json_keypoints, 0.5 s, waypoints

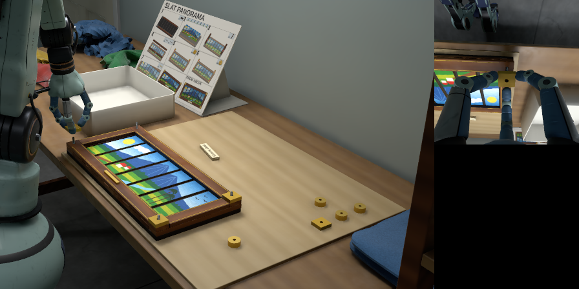R 191 240 895, 9 -1 -100, 46 89 3, 31, tips 0 -25 147, 22 13 147, -17 10 145. Base. Camera -339 -1215 1561, 51 75 -43, 83 -55 2
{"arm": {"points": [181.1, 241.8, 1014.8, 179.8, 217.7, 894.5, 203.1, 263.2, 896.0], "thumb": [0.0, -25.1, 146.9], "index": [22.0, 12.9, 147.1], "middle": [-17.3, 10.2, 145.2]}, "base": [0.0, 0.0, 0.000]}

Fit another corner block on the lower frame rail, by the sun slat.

{"arm": {"points": [174.2, 241.1, 996.5, 183.3, 223.9, 876.7, 198.7, 256.4, 878.6], "thumb": [0.0, -21.3, 145.6], "index": [17.6, 7.8, 145.1], "middle": [-17.3, 9.1, 145.1]}, "base": [-0.1, 0.0, 0.000]}
